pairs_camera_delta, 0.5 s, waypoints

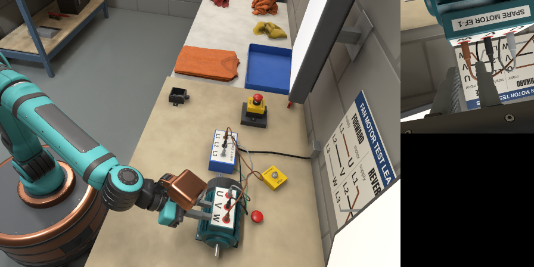R 17 201 693, 89 33 32, 3 -74 67, 22. Camera 837, 6 -67 -74

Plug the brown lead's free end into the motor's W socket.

position x=-80 y=-66 z=-69 rotation rx=+0.1 ry=-0.3 rz=+0.2 grip=+40
